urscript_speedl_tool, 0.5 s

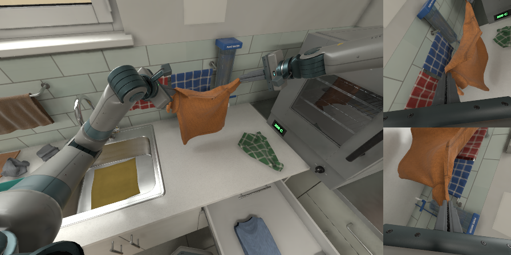R 226 310 615, -52 52 68, -38 -85 36, 2. L -82 326 529, 27 56 78, 61 53 -59, 2. Base. Head 8 45. Camera 1629, 0 71 71, 100 0 0

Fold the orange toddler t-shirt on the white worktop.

speedl(in_tool([-0.010, -0.010, 0.004, 0.02, -0.01, 0.00]), a=5) # right
rq_move(244) # right
speedl(in_tool([0.006, -0.009, -0.009, -0.02, -0.01, 0.06]), a=5) # left
rq_move(255) # left
set_base([0.000, 0.000, 0.000])
set_head([0.00, 0.00])
